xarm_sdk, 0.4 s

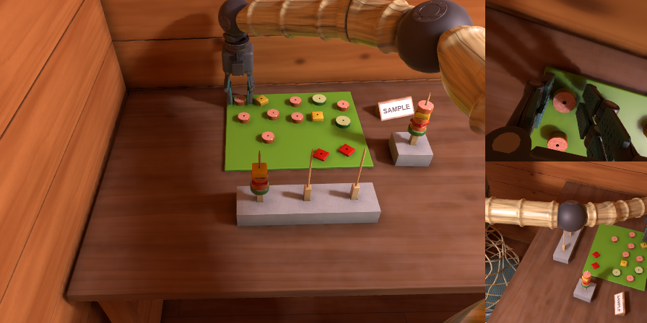R 1011 -118 32, 0 0 -100, -36 -93 0, 43. Base. Camera 128 192 725, 66 -23 -72, -36 -93 -4
arm.set_servo_cartesian([1011.3, -117.7, 32.5, -179.9, -0.1, -21.2])
arm.set_gripper_position(327)
base.move(0.0, 0.0, 0.0)

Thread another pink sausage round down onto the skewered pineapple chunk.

arm.set_servo_cartesian([1011.0, -117.6, 29.7, -179.9, -0.3, -21.2])
